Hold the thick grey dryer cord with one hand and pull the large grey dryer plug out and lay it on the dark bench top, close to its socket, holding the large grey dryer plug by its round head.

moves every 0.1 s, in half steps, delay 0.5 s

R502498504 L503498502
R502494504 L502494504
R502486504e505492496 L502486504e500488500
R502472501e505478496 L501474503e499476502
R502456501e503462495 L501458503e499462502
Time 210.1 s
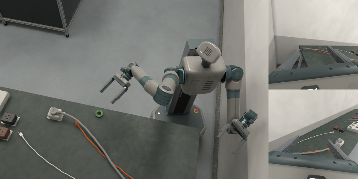C557 R466873476432536436442527577128e554822452 L659892402431521431430456557128e711960466

R503444502e505450496 L502444501e500448500
R502432504e509442497 L503432502e502436494
R502430504e509440497 L503430502e502434494
R502430504e509440497 L503432502e501436496
R503434502e507442497 L502436504e499440497
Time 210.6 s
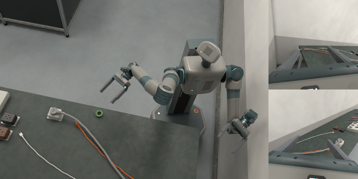C557 R466871476432536436442527577128e554820452 L659890402431521431430456557128e711958466

R503438502e505444496 L501438503e500442500
R502440501e505446496 L501440503e500444500
R502442504e503448495 L501442503e501446503
R502440504e505446496 L503440502e500444500
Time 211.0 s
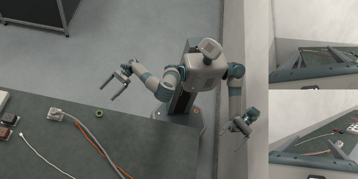C557 R466862476432536436442527577128e554811452 L659881402431521431430456557128e711949465

R502440504e505446496 L503440502e500444500
R502440504e505446496 L503442502e500444500
R503442502e503448495 L502444504e501448503
R503442502e503448495 L502442504e499446502
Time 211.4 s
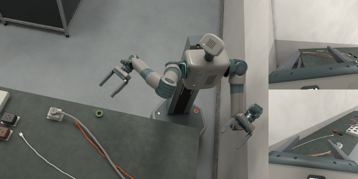C557 R466852476432536436442527577128e555802452 L659871402431521431430456557128e711939465

R503442502e503446495 L502442504e499446502
R502440504e505446496 L502442504e499444502
R502444504e502448497 L502446504e499448504
R502454504e496454495 L503456502e499456512
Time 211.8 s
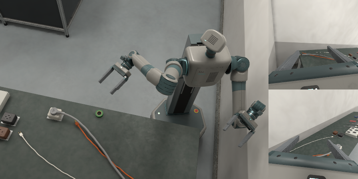C557 R466843476432536436442527577128e555793452 L659862402431521431430456557128e711930465

R501470503e497468493 L502468501e499470512
R501484503
hold
hold
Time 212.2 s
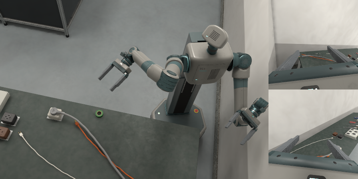C557 R466834476432536436442527577128e555784452 L659853402431521431430456557128e711921465

hold
hold
hold
L502498504
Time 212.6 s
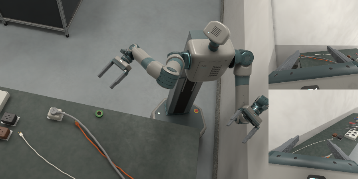C557 R465828476432536436442527577128e553777452 L659847402431521431430456557128e711915466

L502498504 B500496497
B499488492
B498479486
B497470480
B496462473
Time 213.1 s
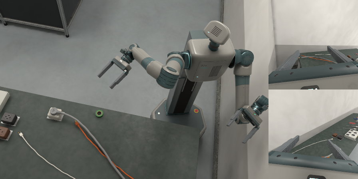C557 R465828476432536436442527577128e553777452 L659847402431521431430456557128e711915466

B494454468
B493448464
R499498504 B493443461
B493439457
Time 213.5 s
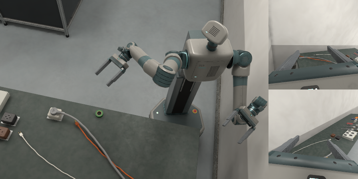C557 R458827481430535438444527579128e546777454 L649847401428521433432456559128e704915465

B492436455
B491434454
B491433454
B491434454
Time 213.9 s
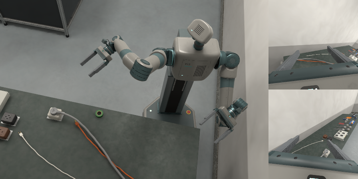C557 R430828501424536445453527584128e518777464 L612847402422521441438456565128e676915460

B492436455
B492440457
B493445461
B494450465
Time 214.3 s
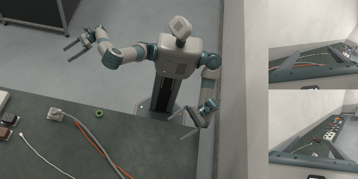C557 R396828532418536456464527589128e480777483 L563847409415521452448456573128e636915458

B495456470
B496464475
B497473481
B498482487
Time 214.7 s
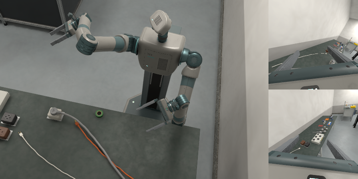C557 R368828566413536467476527593128e444777507 L517847423409522463458456579128e595915462

B499491493
hold
hold
hold
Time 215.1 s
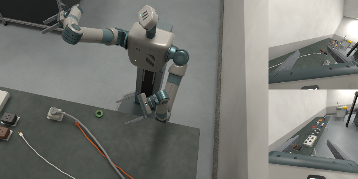C557 R351828592410536475485527595128e418777529 L486847436407522472465456583128e564915468

hold
hold
hold
hold
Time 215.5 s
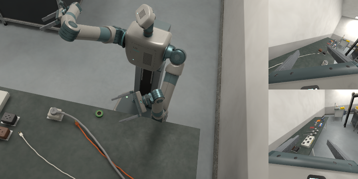C557 R350828595410536477486527595128e416777532 L484847437406521473466456583128e560915469

hold
hold
hold
hold
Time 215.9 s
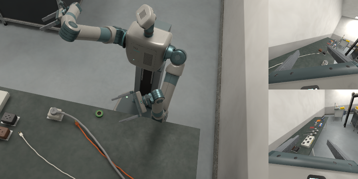C557 R349828596410536477486527595128e415777532 L483847438406521473466456583128e560915469

R502500501 L501500503
R495508487501498498500 L494510505496504499500
R488518468503498499464 L486524510492508497460
R477534445506496499500 L474542514488512497460
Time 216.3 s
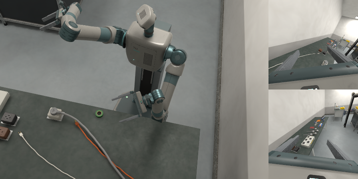C557 R350828595410536477486527595128e415777532 L483847437406521473466456583128e560915469

R468548425507494497500 L462556517483516496460
R465562409508492496500 L451570522479522495460
R468574398508492496500 L445580528476524493476
R474582393508492496500e538594405 L443584531474526492500e519540544
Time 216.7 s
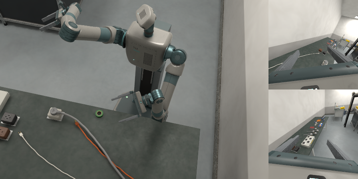C557 R349829595410536476486527595128e415777532 L483848438406521474467457584126e560915469

R479586392508492496500 L444586529473526494500e516536540
R488590390508492496500 L444588529475526495500
R496594391508494496500 L444590529473526494500
R507596394507494497500 L444590529474526492500
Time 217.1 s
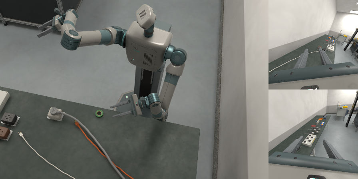C557 R343838580412539474483523596092e418788519 L475859441404522482475468591047e564922476

R517596396507494497500 L445590528474526492500
R525598399507492497500 L445590528474526492500
R533600402508492496500 L445590528474526492500e503508514
R538602405508492496500 L447592529474526492500e498506511
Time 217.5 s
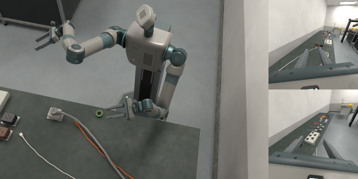C557 R339851565413542473479520596092e423799508 L466871445403524491486481597047e565926480

R542602405508492496500 L447592529476526493500
R545604409508492496500 L447592529473526494500
R545604409509492497500 L448592527473526494500
R546606411509492497500 L449592526473526494500
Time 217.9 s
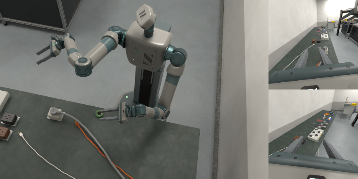C557 R341867548415544471476516596092e434814496 L456886449404528501500496600047e568929483

R545608412511492495500 L449592526474526492500e479492495
R544610414509492494500e588558485 L449594526474526492500e473490496
R540612416509492494500e566524492 L450596527474526492500e469488496
R537614417508490496500e541496494 L452596525474524492500
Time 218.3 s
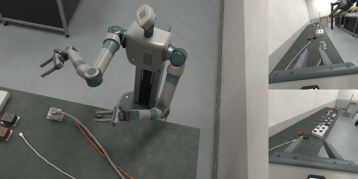C557 R347883532417548470473513595092e449828487 L447901454406532511515510598047e568930485

R535614417509490494500e528494497 L453598523474524492500e478490497
R533614419509490494500e523506499 L454596525474526492500e461482493
R531616422511492495500e518518498 L457596521474526492500e470482494
R528610430511492495500e512526501 L460592519474524492500e456478494
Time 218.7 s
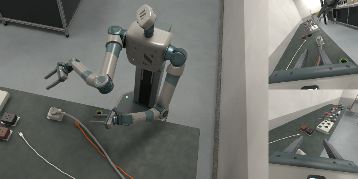C557 R354901518420551469469508595092e465841483 L438917457410538520530523593047e565929484

R525600438508492496500e507530500 L466582518477520491500e457480495
R521582451505494496500e504528501 L473566515482518495500
R516564465505496496500e499524502 L480552511486514495500
R512540479 L490532508
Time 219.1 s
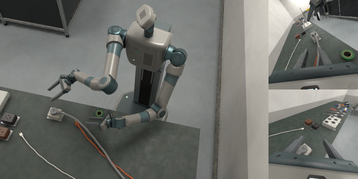C557 R359922503423555468463504593092e472843482 L430935462415546527545536582047e559926483

R507518490501498498500
hold
R502500501 L502500501498500499500
hold
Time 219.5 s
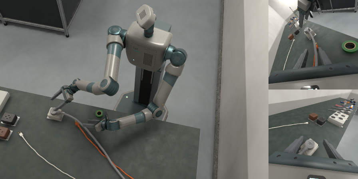C557 R362936494425558467461501592092e473847483 L425946464419551530554542573047e554924483

hold
hold
hold
R503494502 L503494502
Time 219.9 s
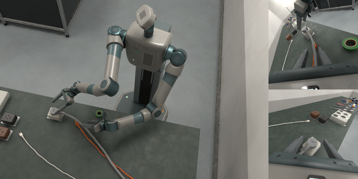C557 R363940492426559467460500592092e473848483 L424949464421553531556544570047e552924483

hold
hold
L503498502
hold
hold
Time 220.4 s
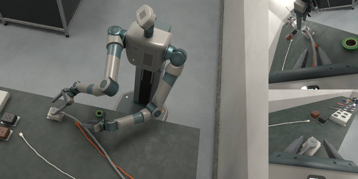C557 R363940492426559467460500591092e473849483 L424949464421553531557544570047e552923483

R496514499 L491516506500498500500
R489530495 L478532507
R482546490 L470546509500498500500
R479552488 L464546507499496502500
R480546491 L468540508
R483536493 L477530506500496500482
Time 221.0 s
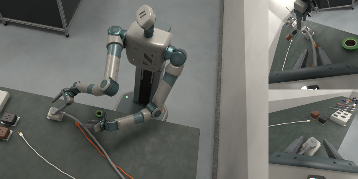C557 R363939492426559467460500591092e473849483 L424949464421553531557544570047e552923483

R489522495 L487516505
R493514496
hold
R500502500
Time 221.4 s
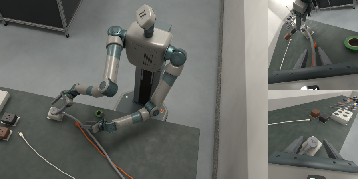C557 R361946491426559467460500591092e471853483 L420955465421553530556544571047e549923485

hold
R501498503500500500460 L502498501500500500472
R502498501500500500460
R502496501500500500460
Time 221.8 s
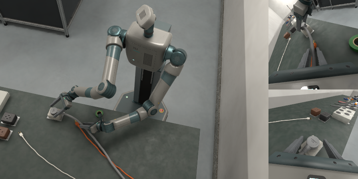C557 R358951490426559467460500591092e468858484 L416959466420553529555543572029e546923487

R502496501500500500490
R502496501500500500490
R503488502499500502490
R503482502499500504500
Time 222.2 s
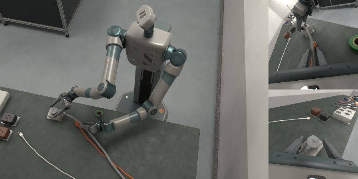C557 R358951489426559467460500591075e468858484 L416959466420553529555543572027e546923487

R505480503
hold
L505494503497502501500
hold
hold
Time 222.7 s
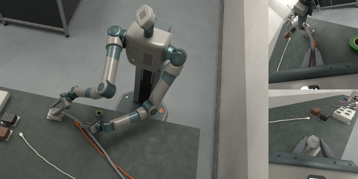C557 R358951489426559467460500591057e468858484 L416959466420553529554543572015e546923487

hold
hold
hold
hold
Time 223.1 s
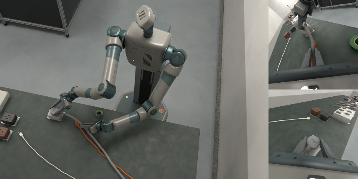C557 R358951489426559467460500591057e469858484 L416959466420553529554543572015e546923487

hold
L506494502
L508494503
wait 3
R503480502
R502480494501500503500
R501480491502500504500
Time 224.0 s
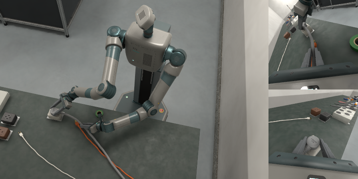C557 R358951489426559467460500591057e469858484 L416959466420553529554544572015e546923487

R504480508497500505500
R508480520489500505500
R504482505495500504500
R499482487505500503500
R503482502502500504500
R508480517494500505500
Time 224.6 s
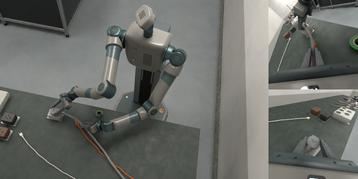C557 R358951489426559468460499591057e469858484 L416959466420553528554544572015e546923487

R504480505495500504500
R499482487504500501500
R503482502502500501500
R507482519492500504500
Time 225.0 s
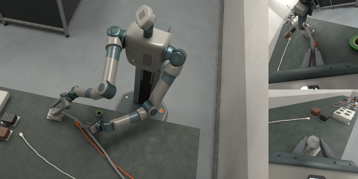C557 R358951489426559468460499591057e470858484 L416959466420553528554544572015e546923487

R504482505495500504500
R499482487503500502500
R503482502502500501500
R507482519492500504500
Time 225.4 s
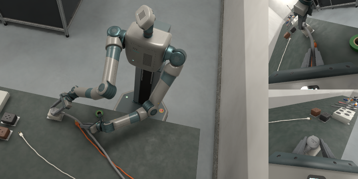C557 R358951489426559468460499591057e470859484 L416959466420553529554544572015e546923487

R504482505495500504500
R499482487503500502500
R503482502502500501500
R507482519492500504500
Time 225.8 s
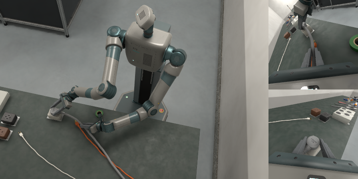C557 R358951489426559468460499591057e470859484 L416959466420553529554544572015e546923487

R504482505495500504500
R499482487503500502500
R503482502503500502500
R507482519494500505500
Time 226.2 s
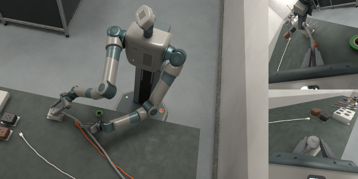C557 R358951489426559468460499591057e470859484 L416959466420553529554544572015e546923487

R502482504495500504500
R497482486504500501500
R500482490506502502500
R502482501498500503500
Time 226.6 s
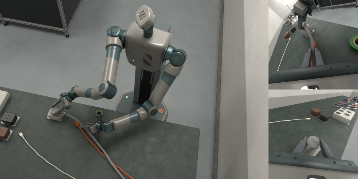C557 R358951489426559468459499591057e470859484 L416959466420553529554544572015e546923487

R504482505
hold
hold
R502482504
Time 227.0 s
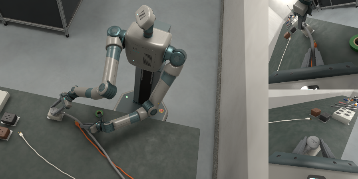C557 R358950489426559468459499591057e470859484 L416959466420553529554544572015e546923487

hold
hold
R501480496501500503500 L505494503
R500480490
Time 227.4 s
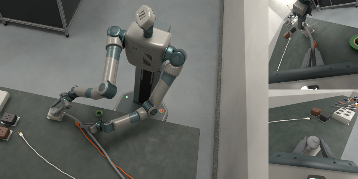C557 R358950489426559467459499591057e470858484 L416959466420553529554544572015e546923487

R503478507495500504500 L505492503
R507478522489500505500
R504478505495500504500 L503492502
R499478487505502503500 L505490503
R502478501501500503500
R507476519492500504500 L505492503
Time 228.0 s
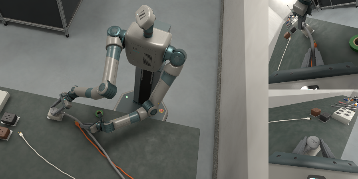C557 R358950489426559468459499591057e470858484 L416959466420553528554544572015e546923487

R502478504494500505500 L503492502
R499478487505500503500
R503478502502500504500 L507490504
R507476519493500507500 L505492503
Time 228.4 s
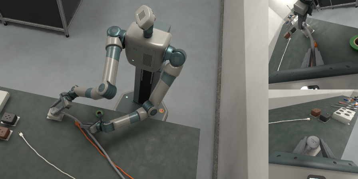C557 R358950489426559467459500591057e470858484 L416958466420553529554544572015e546923486

R504476505494500505500 L502492504
R499478487503502502500
R502478501501502503500
R507476519491500506500 L504492505
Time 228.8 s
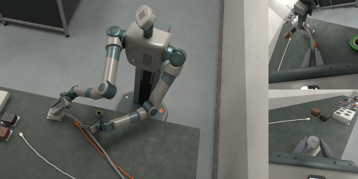C557 R358950489426559467459500591057e470858484 L416958465420553529554544572015e546923486

R504476505494500505500 L502492504
R499478487505500503500
R504478501502502504500
R508478517493500507500 L504492505
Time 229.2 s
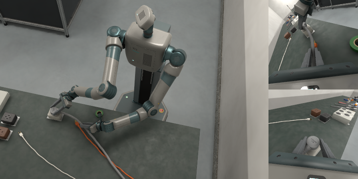C557 R358950489426559467459500591057e470858484 L416957465420553529555544572015e546923486

R504478505494500505500 L502492504
R499480487505500503500
R503480502503502502500e498486499 L504490505
R508480520492500504500
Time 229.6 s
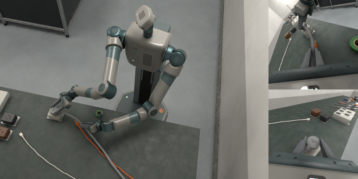C557 R358949489426559467459500591057e470858484 L416957465420553529555544571015e546923486

R506488516491500503500
R504500505500500500500
R501506498
hold
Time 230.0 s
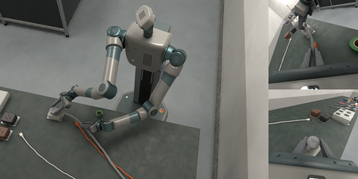C557 R358949489426558467459500591057e470858484 L416956466420553529555544571015e546923486

R502504501
L502496501
hold
hold
